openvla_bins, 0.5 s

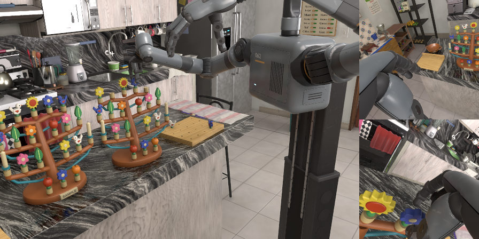R -219 -201 1626, -2 92 40, -40 -37 84, 20, tips 17 21 124, 26 71 125, 6 44 74, -13 40 66. L 38 -167 743, -7 77 63, 99 0 11, 96, tips 17 13 122, 29 -106 123, 6 -107 125, -18 -107 121. Base. Camera 743, -3 -94 -35

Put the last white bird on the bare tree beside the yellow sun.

128 103 119 128 127 128 55 128 128 128 128 128 128 128 128 128 128 128 128 128 128 128 128 128 128 255 128 128 128 128 128 128 128 128 128 128 128 128 128 128 128
